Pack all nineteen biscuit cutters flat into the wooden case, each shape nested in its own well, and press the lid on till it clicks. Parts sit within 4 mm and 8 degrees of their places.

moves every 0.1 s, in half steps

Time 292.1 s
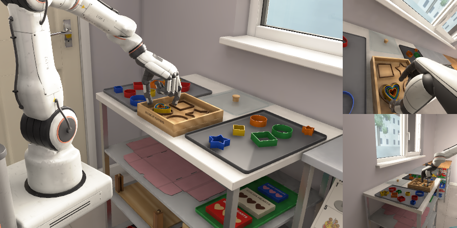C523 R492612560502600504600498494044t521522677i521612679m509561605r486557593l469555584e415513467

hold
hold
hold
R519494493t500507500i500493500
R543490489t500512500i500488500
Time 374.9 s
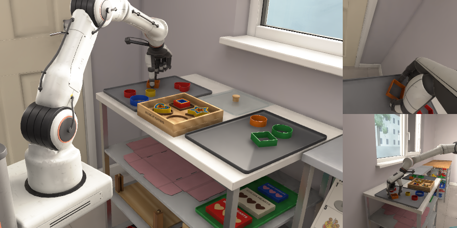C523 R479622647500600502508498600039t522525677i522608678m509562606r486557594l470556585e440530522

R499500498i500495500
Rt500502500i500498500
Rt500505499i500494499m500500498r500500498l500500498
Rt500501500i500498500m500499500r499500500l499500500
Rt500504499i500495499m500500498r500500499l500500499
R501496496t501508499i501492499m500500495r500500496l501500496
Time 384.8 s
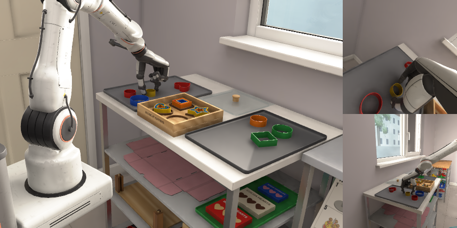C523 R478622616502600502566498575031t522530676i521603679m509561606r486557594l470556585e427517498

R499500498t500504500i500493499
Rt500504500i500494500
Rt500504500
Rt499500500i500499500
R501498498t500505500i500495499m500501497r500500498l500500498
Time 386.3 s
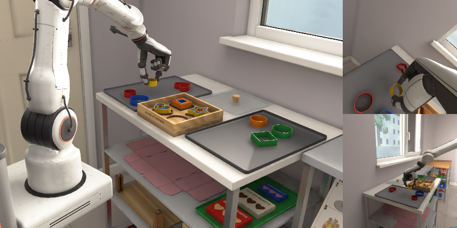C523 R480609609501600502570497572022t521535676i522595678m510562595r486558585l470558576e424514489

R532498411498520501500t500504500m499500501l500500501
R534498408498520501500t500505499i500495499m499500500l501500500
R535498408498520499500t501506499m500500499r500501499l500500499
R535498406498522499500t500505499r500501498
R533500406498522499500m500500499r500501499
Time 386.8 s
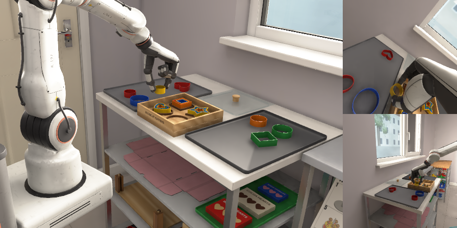C523 R490609585502600503582497557022t521536676i521595678m509562594r486559584l469558576e418513474

R533500406498520501500t500504499l501500500
R534498408496520501500
R535498408496522499500m500500501r500500501l501500501
R535500408496522499500
R534500408498520499500t500506499
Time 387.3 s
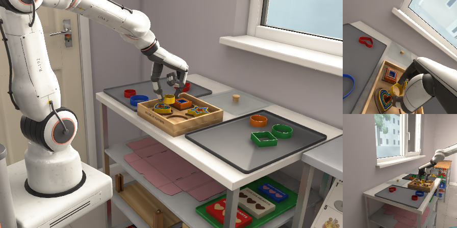C523 R499609559502600502592498539022t521535676i521595678m509562594r486559584l469558576e410514463

R531500413498520499500i501494499m500501499r500501499l500500499
R530502419496518499500m500501498r500501498
R523510440496514499500l500501498
R514518461496510499500r500500498
R507512481
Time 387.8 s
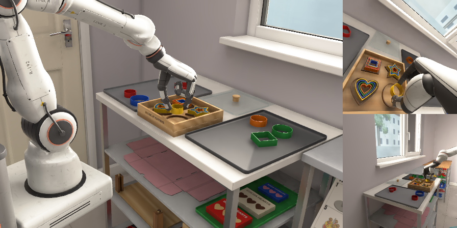C523 R505610542502600501596498526022t521536676i521595678m509563592r486560583l469558575e403515459

Rt501504499i501495499r499500500l501500500
Rm500500501l501499501
R500500500500500500500i500496499r500500501
Rt500505499i500495499
Rt500506499i500494499
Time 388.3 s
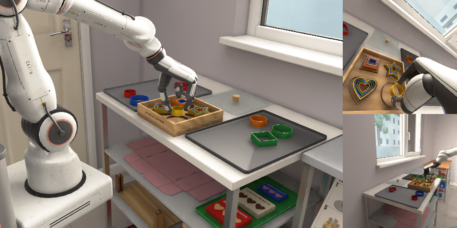C523 R506611541502600500597498525022t521535676i521595678m509563593r486560583l469558575e403515460

Ri501494499m500500499r500500499l500501499
hold
hold
R500500500
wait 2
R501510502500502500500
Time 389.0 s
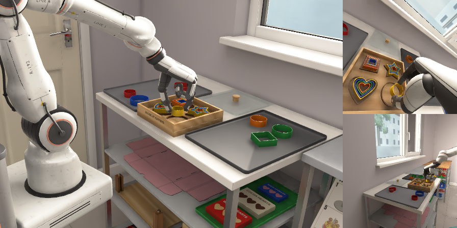C523 R506612541502600500597498525022t521536676i522595678m509563592r486560582l469559574e403515460

R499522504
R499526502
R500522500
R499518498
R499514498
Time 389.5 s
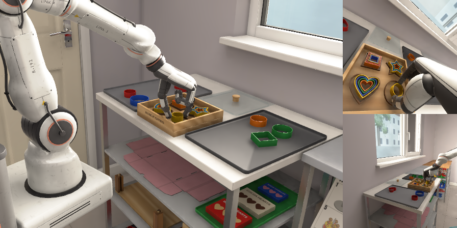C523 R506618541502600500597498524022t521536676i522595678m509563592r486560582l469559574e406514462

R500506500
R500502500
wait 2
Rt500504499i500496499
R500500500t500501500i500499500
Rt500499500i500501500
Rt500499500i500501500
R499500498t500498500i500502500
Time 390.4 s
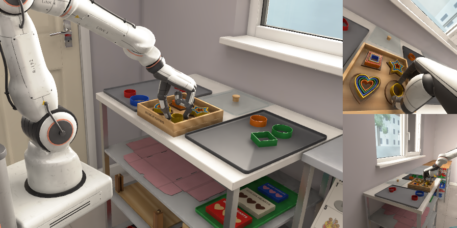C523 R506619541502600500597498524024t521534676i521596678m509563592r486560582l469559574e406514462

R499498498t500497500i500502500
R500490500t500494500i500507500m500500502r500499502l500499502
R500480500t500496500m500499507r500498506
R502468499i500505500m500499510r500498506l501497505
R501460502r500500505l501498505
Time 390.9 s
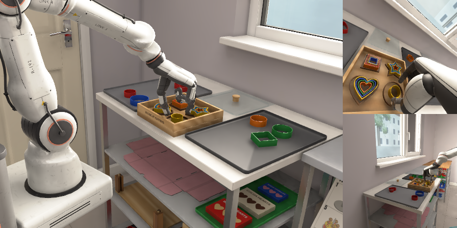C523 R506615541502600500597498524032t521529676i521603678m509562599r486558587l469557577e405514461

R489468513500498500500m499500506r500501505l501499503
R477480531500494500500r500500503l501500502
R464492553500488500500r500500503l501500502
R453498571500484500500m500500501r500499502l500500502
R445500581500484500500m500500501r500499502l500500503
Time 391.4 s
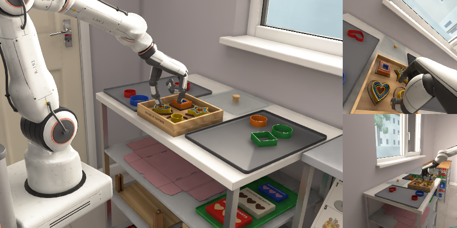C523 R497610554503600500594497533033t521529676i522604678m509562605r486558593l470556582e407514459

R442500584501482502500
R440500584501480502500
R440500586502480501500
R440500586503482503500
R442500584503482503500
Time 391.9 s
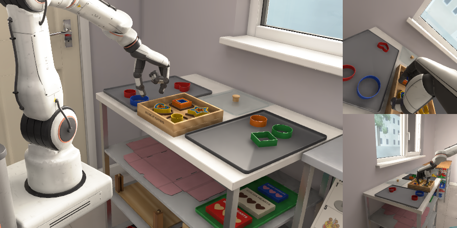C523 R480610578503600500587497549033t521529676i522604678m509562605r486557594l470556584e415513466

R442500584503482503500
R442500584503480503500
R440500586502480501500
R442500584502482501500
R444510579503482503500
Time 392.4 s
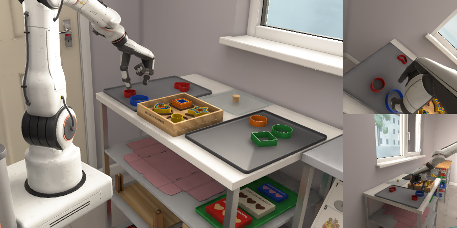C523 R464610602502600500577498563033t521529676i522604678m509562605r486557594l470556584e419513480

R452520569503484503500
R464526553502488501500
R476524535504492501500
R490514515
R499502502
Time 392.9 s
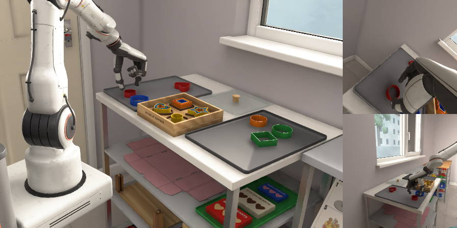C523 R456616613502600501572498569033t521529676i522604678m509562605r486557594l470556584e420514490

hold
hold
hold
hold
hold
R503498495
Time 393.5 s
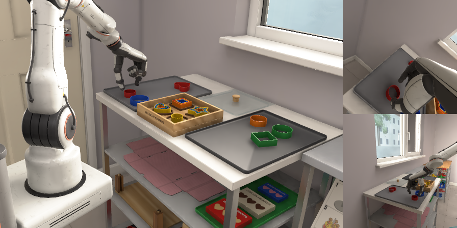C523 R456616613501600502572498569033t521529676i522604678m509562605r486557594l470556584e420514490

hold
R501498498
hold
hold
R499510498500498500500t501496500i500503500
R499520498
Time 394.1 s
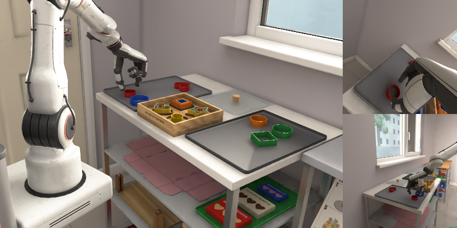C523 R456617612501600502571498570035t521527676i522606678m509562605r486557594l470556584e421514490

R501526498500498500500
R501522498
R499516498
R499510498
hold
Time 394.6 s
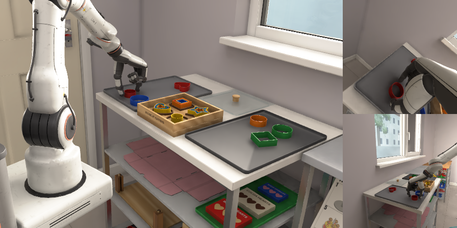C523 R456622613501600502571498570038t522525676i522607678m509562605r486557594l470556584e421515492

hold
hold
R501500498t500505501i500495500
hold
R499500498t500505500i500495500
hold
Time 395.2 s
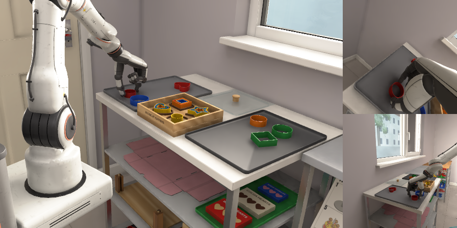C523 R456623613501600502571498570031t522530677i522603678m509562605r486557594l470556584e421515492

Rt500506499i500494499m500500497r500501497l501500498
Rt500501500i500499500m500500501r499500500l500500501
Rt500504499i500496499m500500499r500500499l500500499
R501496498t500506499i500494499m500500495r500500496l501501496
R501484498m500500495r500500496l501501496
R501466498i500494499m500500495r500500496l501501496
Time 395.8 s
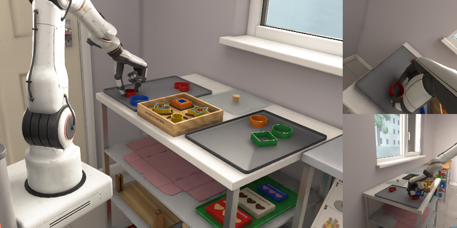C523 R456622612501600502571498570027t522533676i522600678m509562600r486557589l470556580e421515492

R501450498m500500496r500500496l501501497
R501442496t501506499m500500496l501501497
R510452483498504501500i501494499m500500496r500501496l500501497
R522466467498510501500m500500496r500501496l500501497
R538482447500516500500
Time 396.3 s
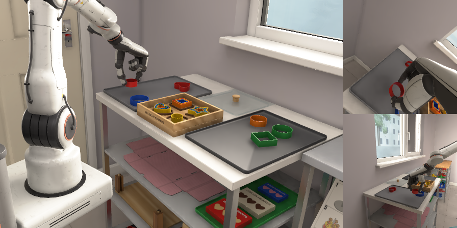C523 R459610609501600501573498568027t522533676i522600678m509562594r486558584l470558576e420513485

R549492429500522500500t500506499m500501497r499501497l500501497
R556498417500526500500
R560498414498528501500m500502498r499502498
R561500411498528501500
R561500411498528499500
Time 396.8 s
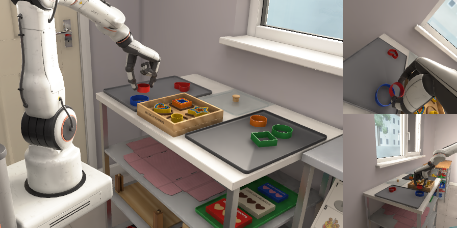C523 R474609588501600502587498549028t522533676i522600678m509564590r486560580l469559573e417513472

R561500409498528499500
R561500409498528499500
R561500411498528499500
R561498411498528499500
R560500414498528499500
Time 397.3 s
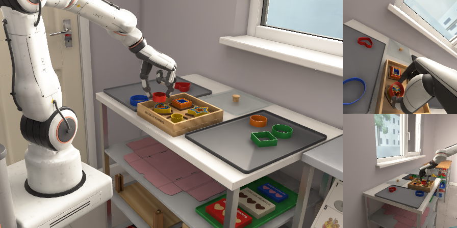C523 R490608564501600502597499525028t522533676i522600678m509564590r486560580l469559573e412513463

R560500414496528499500
R556500417496526499500
R550502425497524497500
R539510444497518497500
R526516464498512499500
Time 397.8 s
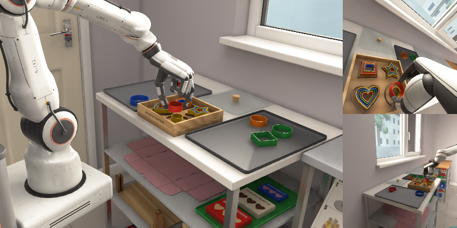C523 R504609543501600502600499503028t522533676i522600678m509564590r486560580l469559573e407514461

R512512482
R505504495497502497500
hold
R500500500
hold
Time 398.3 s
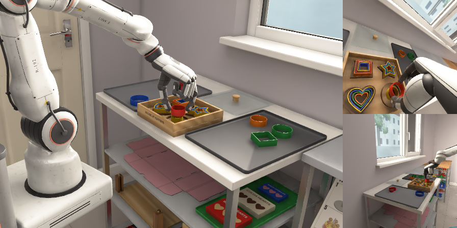C523 R506611541502600500600498500028t522533676i522600678m509564590r486560580l469559573e408514462

hold
hold
R498500501
hold
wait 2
R498504501
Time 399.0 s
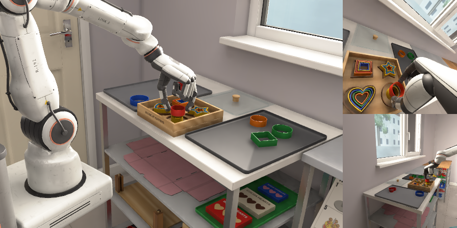C523 R506611541502600500600498500028t522533676i522600678m509564590r486560580l469559573e408514462

R498508501501500502500
R498514499
R499518498
R500520500
R500520500
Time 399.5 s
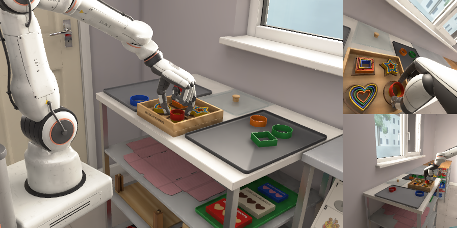C523 R505616541501600500600499500028t522533676i522600678m509564590r486560580l469559573e409514463

R499518498
R500514500
R500508500
hold
hold
Rt500503500i500497500
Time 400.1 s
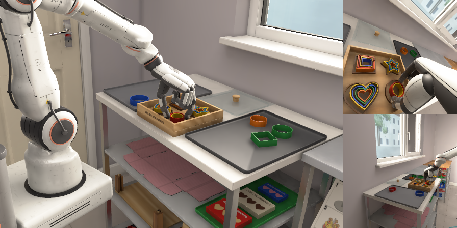C523 R505619541501600500600499500028t522533676i522600678m509564590r486560580l469559573e410513464

R499502498t500499500i500499500
Ri500501500
Rt500498500i500501500
Rt500497500i500502500
R499500498t500496500i500503500
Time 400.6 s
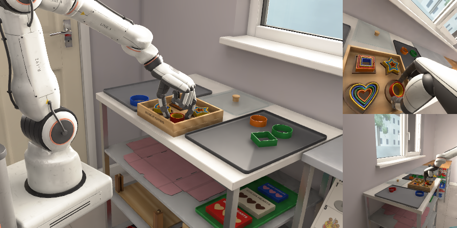C523 R505619541501600500600499500030t522532676i521603678m509564590r486560580l469559573e410513464

R499492498t500489501i500508500m500499506r500498503l500499502
R500480500t500488501m500498510r500498509l501497508
R500466500t500493500m500498511l500499506
R504462501t500499500i500501500m500500508r500499505l500499503
R519468501m500500505r500500503l500500502
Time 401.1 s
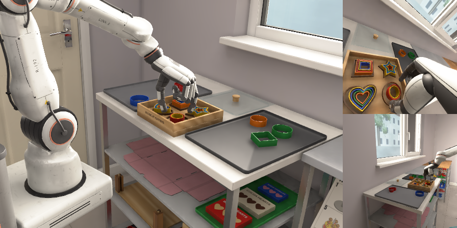C523 R506612541502600500600498500044t522521677i521610678m509562603r486557589l469557579e408514462

R538482504m500500503r500500503
R562492508500502500500m500500502r500500503l501500502
R584498511r500500503l501500502
R596500510500502500500l501500502
R602500510501504498500l500500502
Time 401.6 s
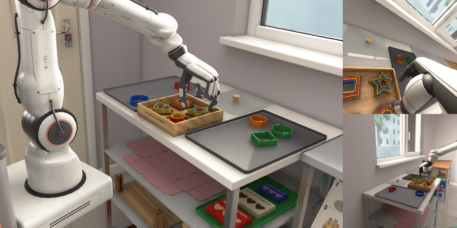C523 R527610544500600500600500498043t522522677i521610678m509562605r486557593l470556583e418513474

R600498511r500500501l500499502
R601498513501502496500
R603498512499504496500l501499501
R602500510
R604498510501504498500
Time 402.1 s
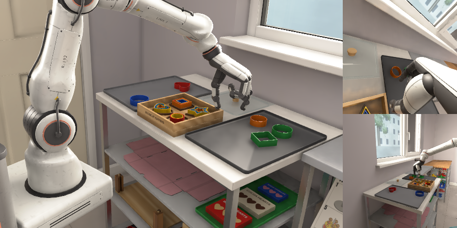C523 R552610547500600499600500496043t522522677i521610678m509562605r486557594l470555584e438516487

R600500511
R596508512501502496500
R586520510500502494500
R564524506503504495500
R542522503
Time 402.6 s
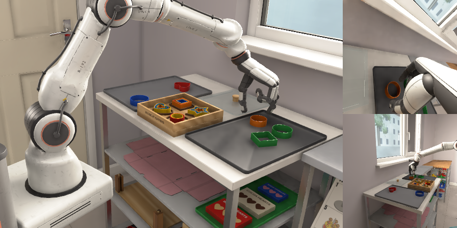C523 R578615550500600500600500493043t522522677i521610678m509562605r486557594l470555584e457525496

R519510501
hold
hold
R498498501499500498500
hold
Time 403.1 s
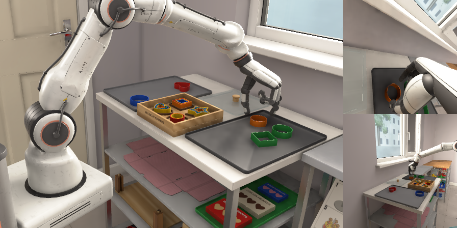C523 R579616550501600500600499493043t522522677i521610678m509562605r486557594l470555584e459526497

R498500499
R496508499
R496518501499498498500
R498522501
R498522499
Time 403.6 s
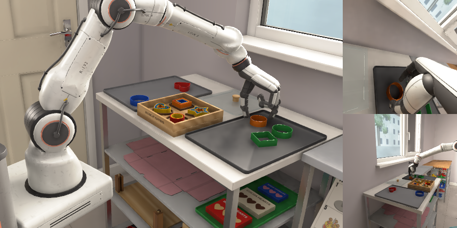C523 R579619550502600500600498494043t522522677i521610678m509562605r486557594l470555584e459526497

R498516499
R498510499
R499504498
hold
hold
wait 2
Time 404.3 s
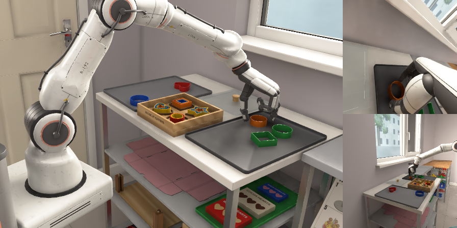C523 R579623550502600500600498494043t522522677i521610678m509562605r486557594l470555584e460527497

hold
R498496499
hold
R498496501
R498498501
hold
Rt500504500i500497500
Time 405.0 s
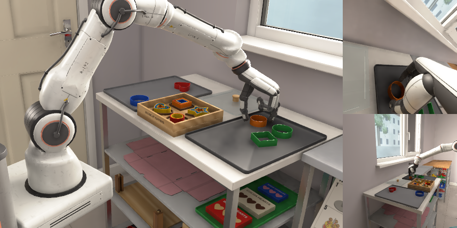C523 R579622550502600500600498494043t522522677i521610678m509562605r486557594l470555584e459527497

Rt500506500i500495500
R498500499i500495500
Rt500504500m500500499r500500499
Rt500501500m500500501r500500499
Rt500503499i500497499m500500499
Rt500507499i500493499m500500496r500500496l500501497
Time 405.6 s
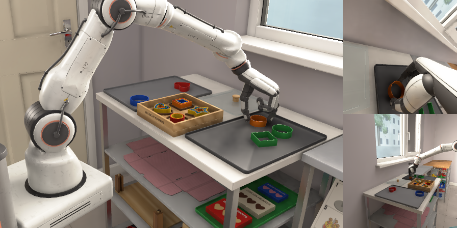C523 R579622550502600500600498494034t522528677i522605678m509562605r486557593l470555584e459527497

Rt500506499l501501496
R499496498t500507499m500500495r500500496
R499482498t500506499m500500496r500500496l501501496
R499466498t500504500i501496500m500500496r500500496
R498450501t500503500i501497500m500500496r500501496l500501497
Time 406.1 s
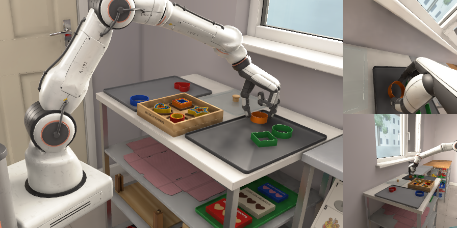C523 R579618550502600500600498494034t521528677i521605678m509562597r486557587l470557578e459526497

R496444499t500502500i500498500r500502498
R481452497t500501500m500500501r500501500l500500501
R461464494i500499500m500500503r500500502l500499502
R435482490500498500500m500500504r500500503l500499503
R416492489t500501500m500500504r500500503l501499503
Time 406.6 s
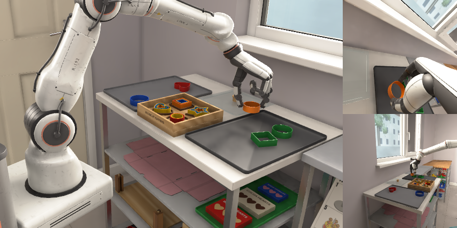C523 R569608549503600500600497495035t521528677i521605678m509562599r486558588l469557580e450521493

R404498488500498500500i500499500r500500503
R397498486499498502500m500500503l501499502
R395498487499498502500t501501500r500499502
R397500486499498502500l500500501
R397500486m500500501l500500501
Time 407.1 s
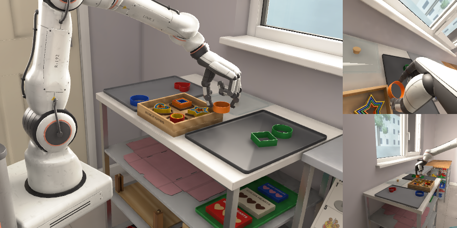C523 R544608546504600500600496496035t522527677i521606678m509562602r486557591l470555582e430514482

R395500487499498504500r499500501
R395498487499496504500m500500501
R399500486
R401500487499498504500
R414502488499498504500t499500500
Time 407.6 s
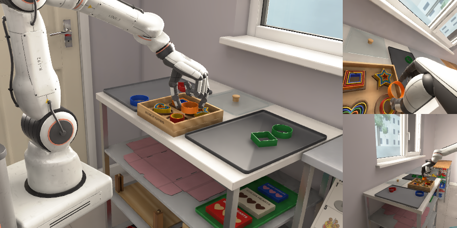C523 R513608542504600500600496498035t522527677i521606678m509562603r486557592l470556583e412513467

R433510491l500500501
R457516495i500500499m500500501
R479514497
hold
R500500500499498502500t500503499i500497500m500500499l501500499
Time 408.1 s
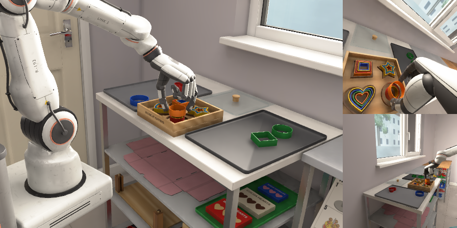C523 R505611541503600500600497499035t521527677i521606677m509562604r486557592l469556584e408514461

Rt501507499i501493500m500500496r500501497l501501497
Rt501508499i501492500m500500495r500500496l501501496
Rm500500495r500500496
Rt500506499i500494499m500500496r500501496l501501497
R502500499t500504499i500496499m500500496r500501496l501501497
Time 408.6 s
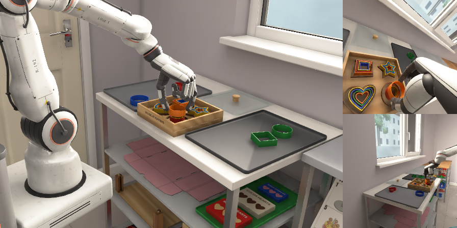C523 R505611541502600500600498500033t521529677i521604678m509562597r486558587l470557579e408514462

Rt500503500i500497500m500501497l500501497
Rt500502500i500498500m500501500r500501499l500500499
R500500500i500498500m500500502r500500502l500499502
Rt500502500m500499504r500500503l501499503
Ri500499500m500499504r500500504l501499503
R500502500t500501500m500500504r500500503l501499503
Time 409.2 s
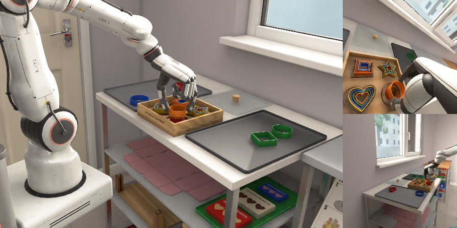C523 R506611541502600500600498500034t521528677i521605678m509562599r486558588l470557579e408514462

R500506500502500499500m500500503r500500503
R500510500l500500502
R500514500m500500502
R500518500r500500501l500500501
R500522500
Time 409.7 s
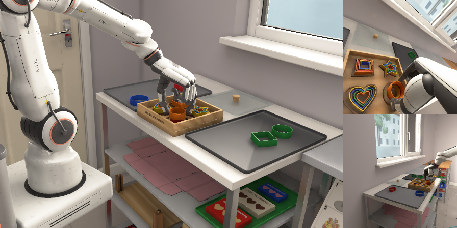C523 R506614541502600500600498500035t521528677i521605678m509562603r486558591l469556582e409514463

R499520498m500500501r500499501
R499516498499500498500
R500510500l501500501
R500504500
hold
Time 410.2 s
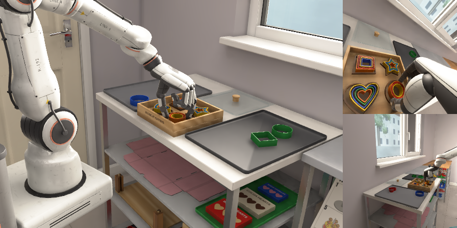C523 R506618541503600500600497500034t521528677i521605678m509561603r486557592l470556583e410513464

hold
R499500498t500501500i500499500
R500502500t501500500i500499500
Rt500499500i500501500
Rt500498500i500502500
Rt500497500i500503500
R499498498t500496500i500503500
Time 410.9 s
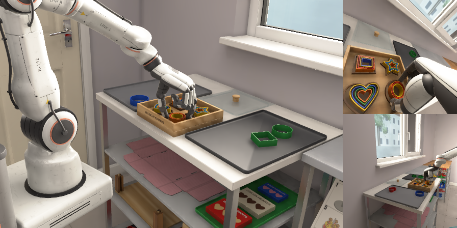C523 R506619541503600500600497500037t521526677i521607678m509562604r486557592l470556583e410513464

R499490498t500493500i500506500m500500501r500500501
R499478498t500495500l500500501
R500466500m500500501r500500501
R504462499m500500501
R520470497500504500500r500500501
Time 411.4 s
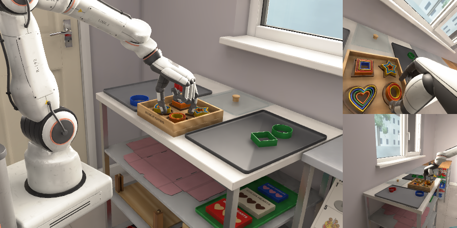C523 R506612541503600500600497499046t521520677i521613678m509561605r486557593l470556584e408514462

R540482496501506502500
R566492491501508502500
R588498487500512500500
R598500486500514500500
R606500486499516498500i500499500
